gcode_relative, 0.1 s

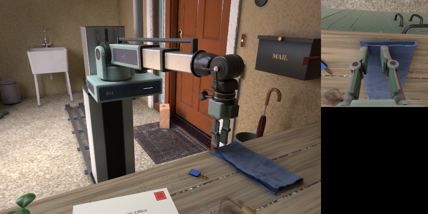R 735 118 943, 0 0 -100, -8 100 0, 22. Base. Camera 1232 -344 1291, -84 43 -34, 45 89 0

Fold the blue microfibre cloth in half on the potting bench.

G91 G1 X0.4 Y-1.7 Z-5.2
